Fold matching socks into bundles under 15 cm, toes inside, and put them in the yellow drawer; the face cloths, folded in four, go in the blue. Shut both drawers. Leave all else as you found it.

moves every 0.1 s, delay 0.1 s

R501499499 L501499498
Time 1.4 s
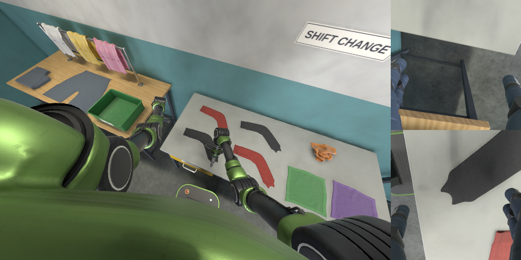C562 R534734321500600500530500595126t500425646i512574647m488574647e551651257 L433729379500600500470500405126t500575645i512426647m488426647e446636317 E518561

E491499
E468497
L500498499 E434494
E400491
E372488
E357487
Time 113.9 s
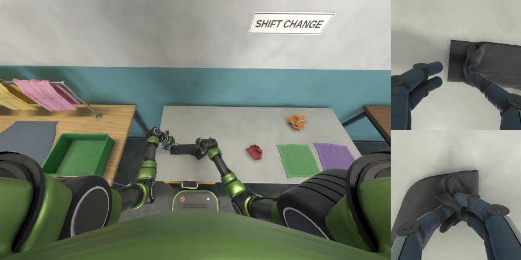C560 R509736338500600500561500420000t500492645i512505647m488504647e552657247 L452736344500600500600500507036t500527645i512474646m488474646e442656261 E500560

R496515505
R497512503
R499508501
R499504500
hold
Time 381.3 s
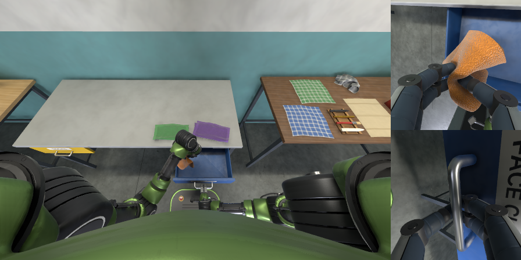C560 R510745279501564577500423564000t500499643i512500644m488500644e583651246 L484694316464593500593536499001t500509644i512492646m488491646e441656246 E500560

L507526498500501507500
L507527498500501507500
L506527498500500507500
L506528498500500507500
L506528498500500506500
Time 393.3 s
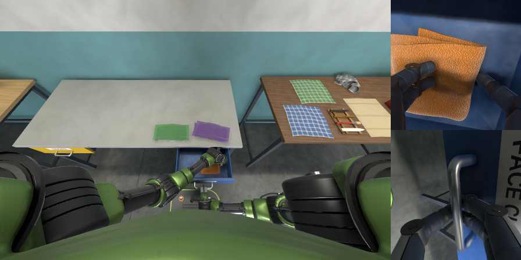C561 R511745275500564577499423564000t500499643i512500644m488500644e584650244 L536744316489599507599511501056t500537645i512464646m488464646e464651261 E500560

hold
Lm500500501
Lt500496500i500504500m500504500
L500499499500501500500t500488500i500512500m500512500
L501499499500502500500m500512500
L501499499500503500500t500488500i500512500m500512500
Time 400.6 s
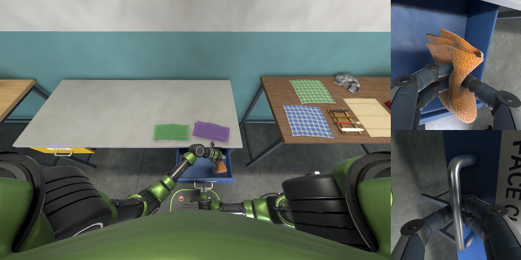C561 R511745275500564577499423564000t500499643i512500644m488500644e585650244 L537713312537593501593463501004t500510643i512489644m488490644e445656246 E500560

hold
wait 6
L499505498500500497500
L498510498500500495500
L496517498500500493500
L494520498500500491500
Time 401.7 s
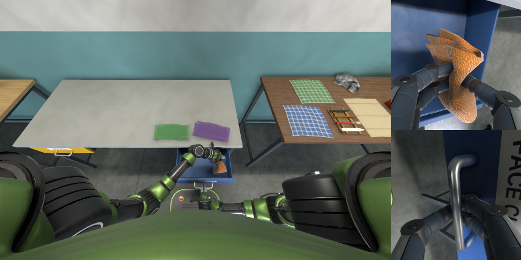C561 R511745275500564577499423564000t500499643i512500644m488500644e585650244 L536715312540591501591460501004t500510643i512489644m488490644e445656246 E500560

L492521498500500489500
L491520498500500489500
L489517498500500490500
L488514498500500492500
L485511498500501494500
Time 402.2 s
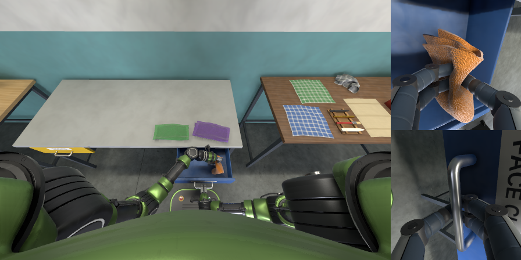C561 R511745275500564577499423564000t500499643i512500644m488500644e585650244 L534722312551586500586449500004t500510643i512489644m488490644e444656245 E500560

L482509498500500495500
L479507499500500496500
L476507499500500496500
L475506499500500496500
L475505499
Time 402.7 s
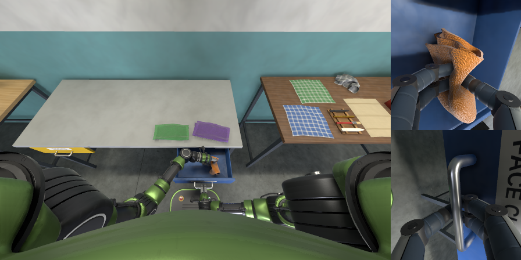C561 R511745275500564577499423564000t500499643i512500644m488500644e585650244 L527726312556583500583444500004t500510643i512489644m488490644e442656242 E500560

L475505499500500497500
L476506499
L477506499
L478506499500500500500
L478506499
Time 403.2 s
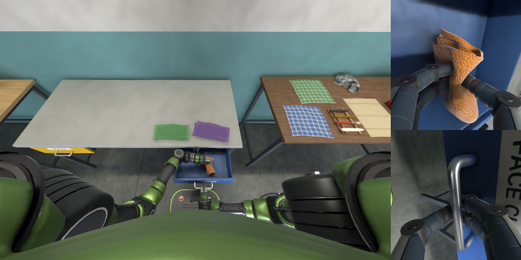C560 R510745278501564577500423564000t500499643i512500644m488500644e583651247 L517728315559581499581441499004t500511643i512490644m488490644e440656244 E500560

L478506499500500501500
L478505499
L480505499501500501500
L482504499
L486503498
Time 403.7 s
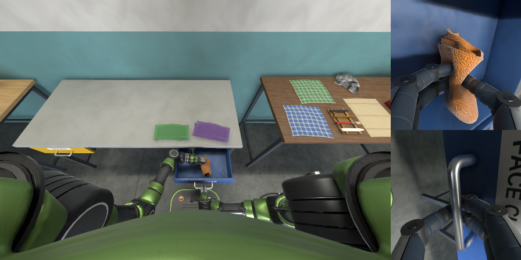C560 R510745278501564577500423564000t500499643i512500644m488500644e583651247 L508731315558582499582442499004t500511643i512490644m488490644e440656242 E500560

L491502499
L495500499
hold
L499499499
hold
hold
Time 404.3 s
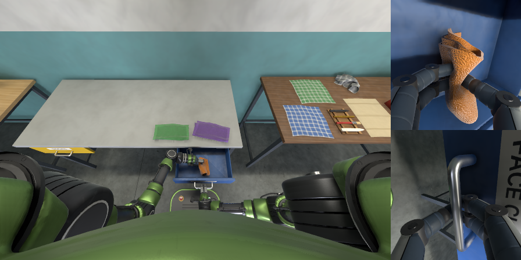C560 R510745278501564577500423564000t500499643i512500644m488500644e583651247 L506731315557582500582443499004t500511643i512490644m488490644e440656242 E500560

L497501499500500500500
L493503499500500501500
L489505499
L486507499500500502500
L484508499
L483509499500500502500
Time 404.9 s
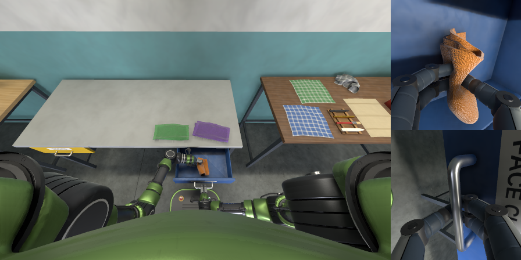C560 R510745278501564577500423564000t500499643i512500644m488500644e583651247 L503733315556583500583444499004t500510643i512489644m488490644e440656242 E500560

L483510499500500502500
L483510499500500503500
L484511499500500503500
L484511499500500504500
L486511499500500504500
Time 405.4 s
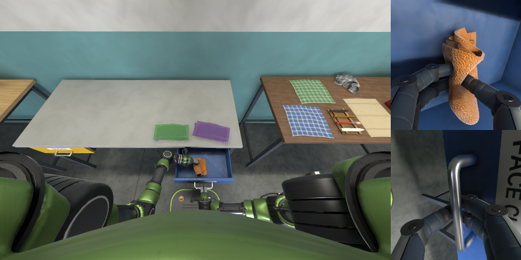C560 R510745278501564577500423564000t500499643i512500644m488500644e583651247 L496737316554584500584446499004t500510643i512489644m488490644e440656242 E500560

L487511499500500505500
L489509499500500504500
L491508499500500504500
L494505499
hold
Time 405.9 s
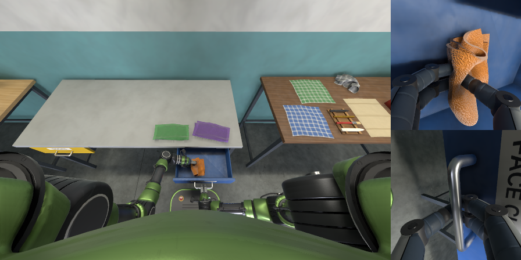C560 R510745278501564577500423564000t500499643i512500644m488500644e583651247 L492741316549587499587451499004t500510643i512489644m488490644e441656243 E500560

hold
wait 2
L499499499500500501500t500478487i500518492m500517492
L498499499500500503500t500493496i500504498m500503498
L497498499500500505500t500513502i500487502m500487502
L497498499500500506500t500520503i500481502m500481502
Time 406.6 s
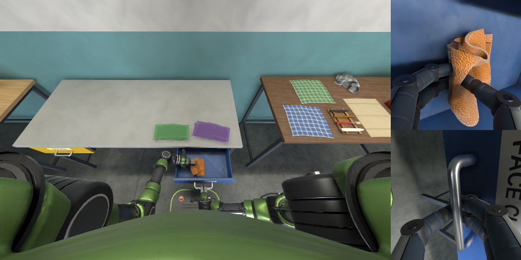C560 R510745278501564577500423564000t500499643i512500644m488500644e583651247 L491742316547588499588453499005t500511643i512489644m488489645e441656243 E500560

L497498499501500506500t500522503i500481502m500481502
L497498499500500506500i500488501
L497498499500500506500t500505500i500496500m500496500
L497498500500500506500t500499500
L497498499501500506500t500499500
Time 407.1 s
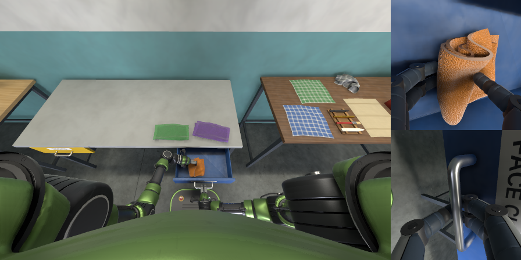C560 R510745278501564577500423564000t500499643i512500644m488500644e583651247 L490741316540591499591460499047t500533645i512469647m488469647e440656241 E500560

L498498499501500506500t500494499i500504499m500505499
L498498499500500506500t500490498i500508499m500508499
L497497499500500506500i500508499m500508499
L495494499500500509500
L494490499500500512500t500498500
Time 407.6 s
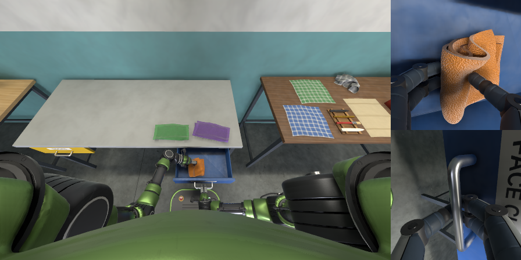C560 R510745278501564577500423564000t500499643i512500644m488500644e583651247 L489741316533594500594467499031t500524644i512476646m488476646e440656240 E500560

L494484499500500516500t500500501i500502500m500502500
L494478499500500518500t500501501m500501500
L495472499501500517500i500500501
L497468499501500514500
L500467499500500511500t500508501i500492501m500492501
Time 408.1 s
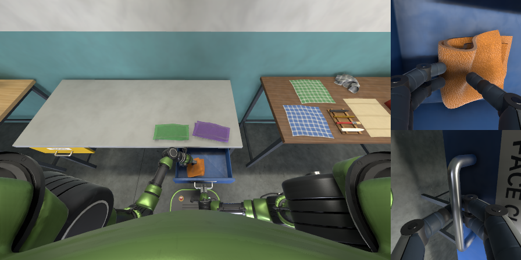C560 R510745278501564577500423564000t500499643i512500644m488500644e583651247 L486734316512599500599488499027t500523645i512478646m488479646e438655237 E500560

L504468500500500508500
L509469502500500506500
L512470504500500505500
L515471505
L516472506500500503500
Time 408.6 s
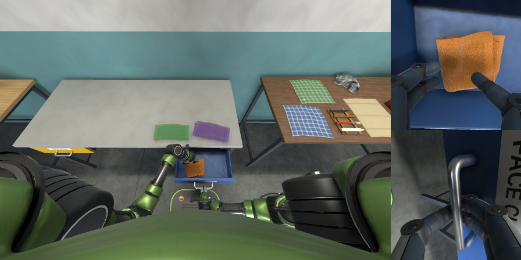C560 R510745279501564577500423564000t500499643i512500644m488500644e583651247 L487723316502600500600498499042t500530645i512471647m488471647e437655237 E500560

L515474507
L515476508
L513480507
L511484506
L507489504
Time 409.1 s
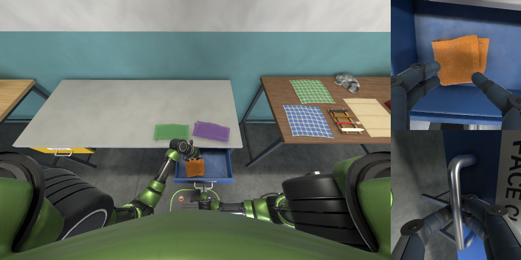C560 R510745278501564577500423564000t500499643i512500644m488500644e583651247 L493714319500600500600500499042t500530645i512471647m488471647e438656242 E500560

hold
L501497500
hold
hold
hold
L502492503t500508500i500491500m500491500
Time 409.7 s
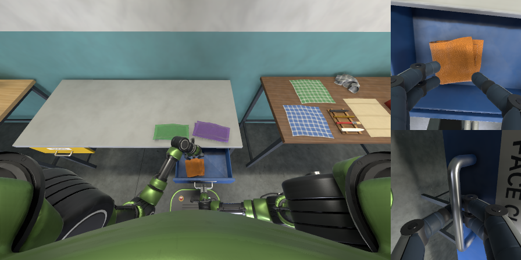C560 R510745278501564577500423564000t500499643i512500644m488500644e583651247 L495711321500600500600500499042t500530645i512471647m488471647e439656243 E500560

L505484507t500509500
L510473514500501500500
L513468519
L516466524500502500500
L517468526500502500500
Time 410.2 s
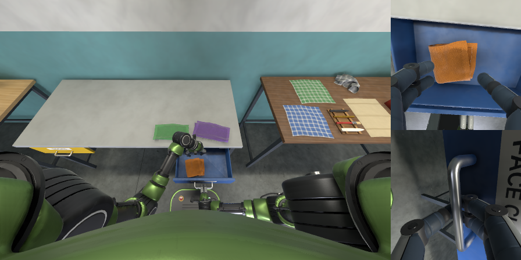C560 R510745279501564577500423564000t500499643i512500644m488500644e583651247 L498703326500600500600500498060t500539645i512462647m488462647e442656250 E500560

L518471529500503500500
L519474531500503500500
L520476534500503500500
L521477536500503500500
L521479538500503500500
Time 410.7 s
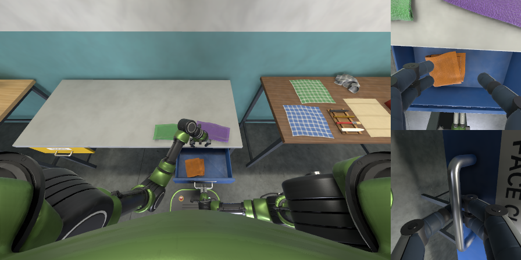C561 R511745275500564577499423564000t500499643i512500644m488500644e585650244 L506694333500600500600500495060t500539645i512462647m488462647e449655257 E500560

L522482539500503500500
L522486540501503499500
L522490540501503499500
L521494540501503499500
L521498539500503500500
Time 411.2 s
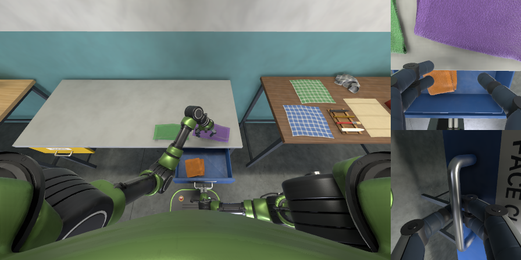C561 R511745275500564577499423564000t500499643i512500644m488500644e585650244 L514688349500600500600500491060t500539645i512462647m488462647e458650273 E500560

L520503538500503500500
L519506535
L516508530501502500500
L512507524501502500500
L508505515
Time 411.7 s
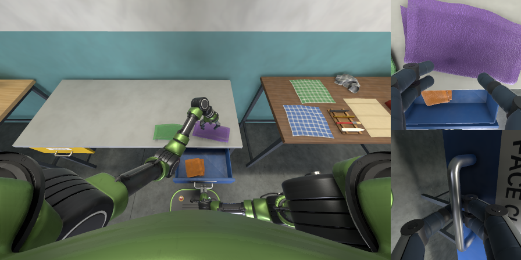C561 R511745275500564577499423564000t500499643i512500644m488500644e584650244 L521690363500600499599500488060t500539645i512462647m488462647e465642287 E500560

L504502508
hold
hold
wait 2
L499503499
L499508499
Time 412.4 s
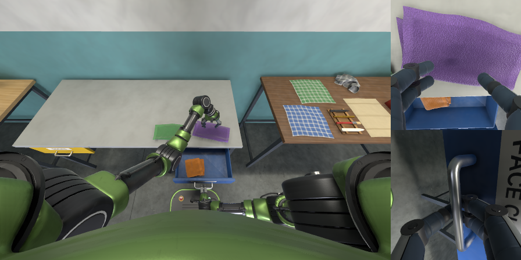C561 R511745275500564577499423564000t500499643i512500644m488500644e584650244 L523691366500600500599500487060t500539645i512462647m488462647e467639291 E500560

L499514499
L500518500
L500521500
L500522500
L500523500
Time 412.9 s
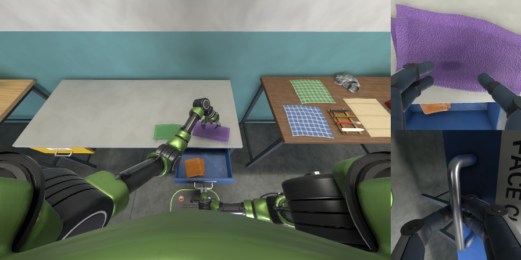C561 R511745275500564577499423564000t500499643i512500644m488500644e584650244 L523698366500600500599500487060t500539645i512462647m488462647e467638291 E500560

L500522500
L500521500
L500520500
L500517499
L500514499
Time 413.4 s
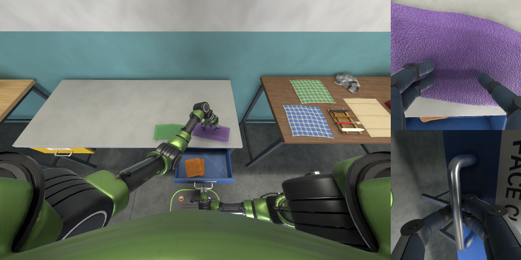C561 R511745275500564577499423564000t500499643i512500644m488500644e584650244 L523706367500600500599500487060t500539645i512462647m488462647e468638293 E500560

L500509499
hold
hold
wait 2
Lt500495500i500505500m500505500
hold
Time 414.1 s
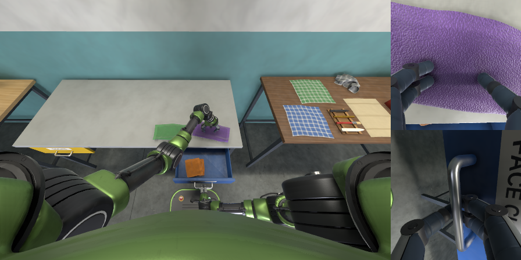C561 R511745275500564577499423564000t500499643i512500644m488500644e584650244 L524709367500600500599500487060t500539645i512462646m488462647e468637294 E500560

Lt500495500
Lt500495500i500505500m500505500
Lt500495500i500505500m500505500
Lt500495500i500505500m500505500
Lt500495500i500505500m500505500
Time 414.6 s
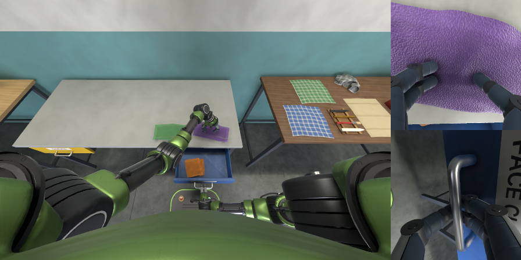C561 R511745275500564577499423564000t500499643i512500644m488500644e585650244 L524709367500600500599500487047t500532646i512468647m488468647e468637294 E500560

Lt500495500i500505500m500505500
Lt500495500i500505500m500505500
Lt500495500i500505500m500505500
L499501498t500495500i500505500m500505500
Lt500495500i500505500m500505500
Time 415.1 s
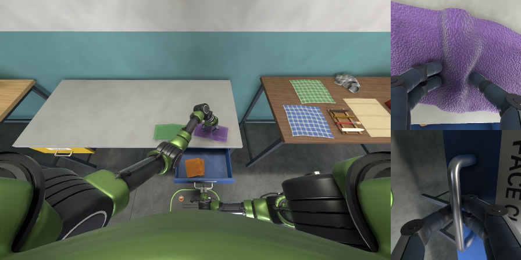C561 R511745275500564577499423564000t500499643i512500644m488500644e585650244 L524709367500600500599500487035t500526646i512474647m488474647e468637294 E500560

Lt500495500i500505500m500505500
Lt500495500i500505500m500505500
Lt500495500i500505500m500505500
Lt500495500i500505500m500505500
Lt500494500i500505500m500505500
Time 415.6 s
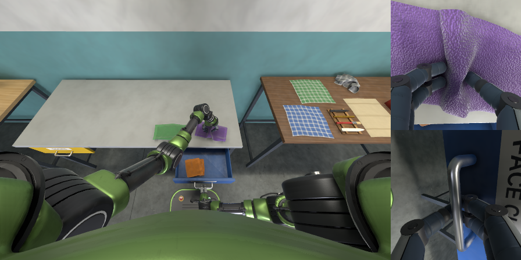C561 R511745275500564577499423564000t500499643i512500644m488500644e585650244 L524709367500600500599500487024t500520646i512479646m488479646e468637294 E500560

Lt500494500i500505500m500505500
Lt500494500i500505500m500505500
Lt500494499i500505500m500505500
Lt500493499i500505500m500505500
Lt500498499i500506500m500505500
Lm500506500
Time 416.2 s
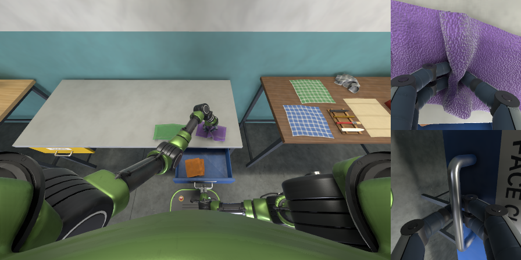C561 R511745275500564577499423564000t500499643i512500644m488500644e585650244 L524709367500600500599500487012t500514646i512485648m488485647e468637294 E500560

Li500507499m500507499
Li500508499m500507499
Lm500507499
Lt500498499i500502499m500507499
Lt500486494i500512495m500511495
Lt500473487i500521490m500520490
Lt500465478i500529484m500527484
Lt500468480i500526486m500525486
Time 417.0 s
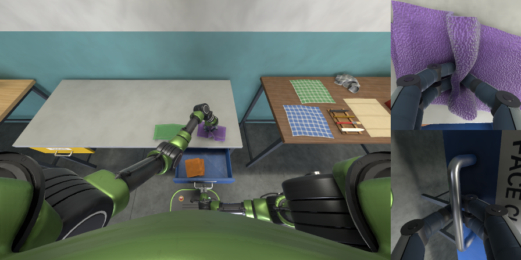C561 R511745275500564577499423564000t500499643i512500644m488500644e585650244 L524709367500600500599500487003t500511644i512491646m488492646e468637294 E500560

hold
Lt500471482
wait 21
L499498498
L499494498
L499488498
L499483498
L499480498
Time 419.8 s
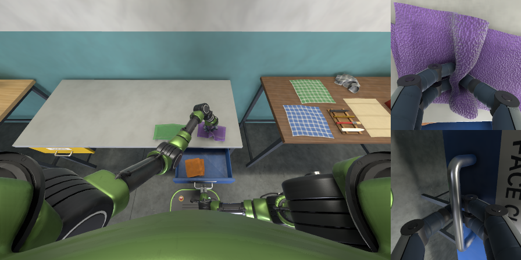C561 R511745275500564577499423564000t500499643i512500644m488500644e584650244 L524707367500600500599500487001t500510643i512491646m488492646e468637293 E500560

L499478499
L499478499
L499478499
L499479498
L499478498
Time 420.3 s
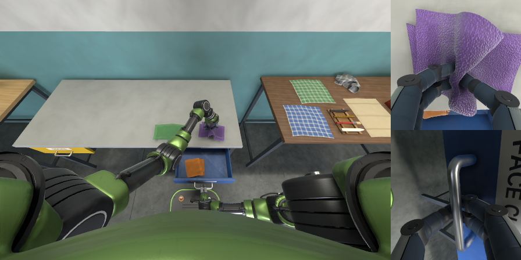C561 R511745275500564577499423564000t500499643i512500644m488500644e584650244 L524700367500600500599500487001t500510643i512492646m488492646e467638292 E500560

L499478498501500500500
L499478499
L500478499502499500500
L500478499
L499479498
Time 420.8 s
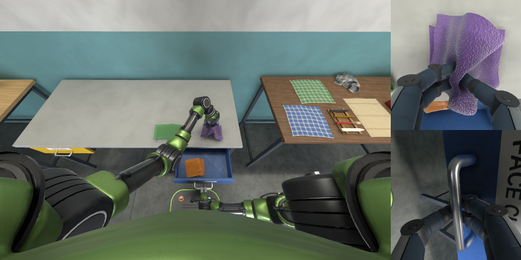C561 R511745275500564577499423564000t500499643i512500644m488500644e584650244 L524692367500600501599500487001t500510643i512492646m488492646e467638291 E500560

L499479498502500500500
L499479498
L499479498502500500500
L498479497502499500500
L497480496502499499500
